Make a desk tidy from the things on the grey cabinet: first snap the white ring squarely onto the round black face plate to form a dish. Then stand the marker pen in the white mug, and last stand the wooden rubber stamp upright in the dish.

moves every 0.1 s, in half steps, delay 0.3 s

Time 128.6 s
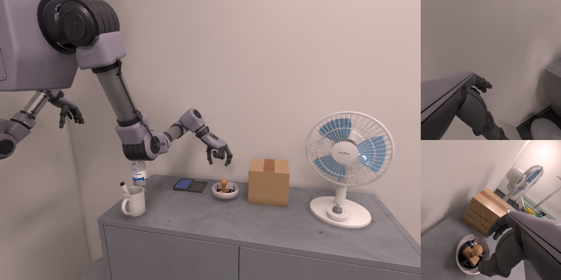C514 R508587493503600502597498475057t514511625i524583625m505583625r489540566l473537559e447550425 L332551531500600500475500403096t515512623i526395624m505394625r484394622l460398603e314553446

hold
hold
hold
hold
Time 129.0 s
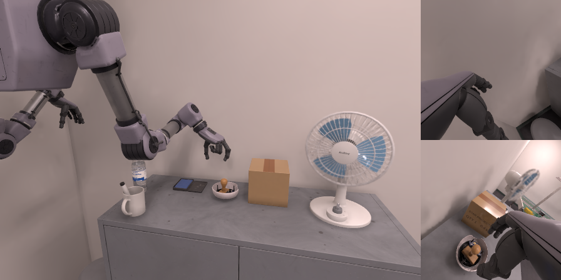C514 R506584493503600502597498475065t514507625i524587625m505587625r489540566l473537559e447550425 L332551531500600500475500403096t515512623i526395624m505394625r484394622l460398603e314553446

hold
hold
hold
hold
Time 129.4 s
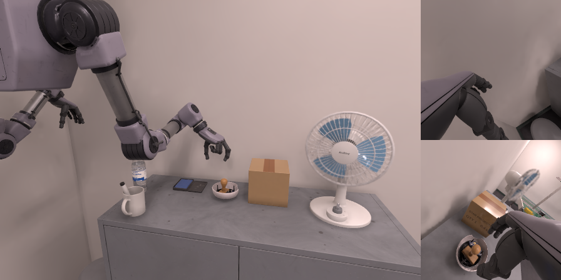C514 R507584493503600502597498475065t514507625i524587625m505587625r489540566l473537559e447550425 L332551531500600500475500403096t515512623i526395624m505394625r484394622l460398603e314553446

hold
